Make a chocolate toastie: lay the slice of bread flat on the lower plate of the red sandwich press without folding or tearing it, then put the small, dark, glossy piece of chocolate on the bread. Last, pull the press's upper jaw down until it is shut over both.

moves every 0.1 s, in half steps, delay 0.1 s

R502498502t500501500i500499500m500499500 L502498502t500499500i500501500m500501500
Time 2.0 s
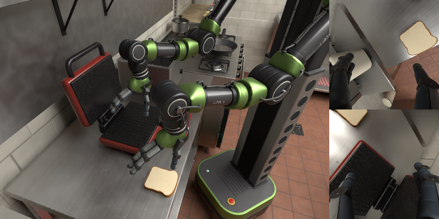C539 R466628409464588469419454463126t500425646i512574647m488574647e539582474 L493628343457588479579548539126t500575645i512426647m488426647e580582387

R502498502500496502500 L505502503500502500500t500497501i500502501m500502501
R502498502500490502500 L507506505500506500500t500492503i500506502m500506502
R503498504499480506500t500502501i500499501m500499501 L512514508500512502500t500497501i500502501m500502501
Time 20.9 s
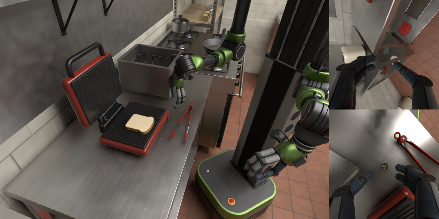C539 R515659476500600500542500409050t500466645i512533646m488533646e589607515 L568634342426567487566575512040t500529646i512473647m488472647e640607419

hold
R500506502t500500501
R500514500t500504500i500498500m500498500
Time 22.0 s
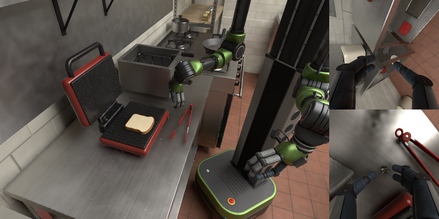C539 R515666475500600500543500410034t500474645i512526646m488526646e588607514 L568634342427567487566575512040t500529646i512473647m488472647e640607419

R502520500t500502500i500497500m500497500
Rt500500501
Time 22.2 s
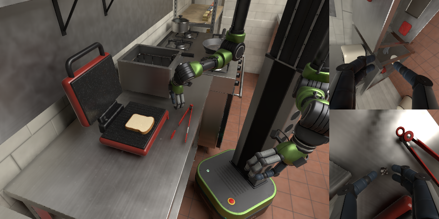C539 R515669474500600500544500410031t500476645i512524646m488524646e588607514 L568634342427567487566575512040t500529646i512473647m488472647e640607419

Rt500502500i500499500m500499500
Rt500502500i500498500m500498500
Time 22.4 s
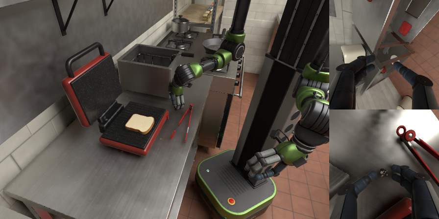C539 R515670474500600500544500410030t500476645i512523646m488523646e588607514 L568634342427567487566575512040t500529646i512473647m488472647e640607419

Rt500505500i500496500m500496500
hold
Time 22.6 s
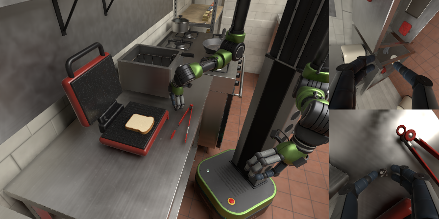C539 R515670474500600500544500410027t500478645i512522646m488522646e588607514 L568634342427567487566575512040t500529646i512473647m488472647e640607419

Rt500504500i500496500m500496500
Rt500505500i500496500m500496500
